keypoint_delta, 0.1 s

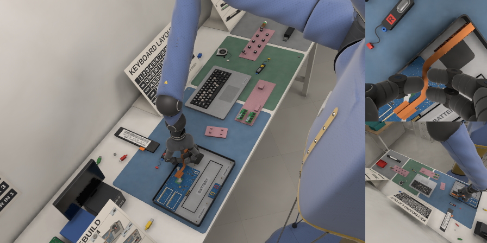R -166 1174 757, -3 100 0, 97 3 23, 2, tips 0 -15 159, 15 10 161, -15 10 161. Base. Camera 1239, -11 77 63, 99 14 0

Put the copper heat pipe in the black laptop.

R499505501503500501495500499t500510494i500493496m500493496 B500500500
